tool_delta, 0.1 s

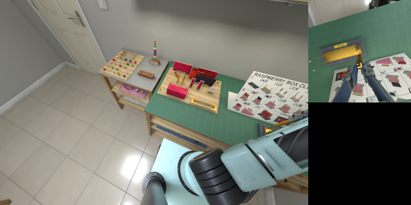R 768 525 211, 0 100 -1, -92 0 40, 13. Base. Camera 720, 0 85 52, 100 0 0

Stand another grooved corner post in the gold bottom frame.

R501500530501500500487 B500500500
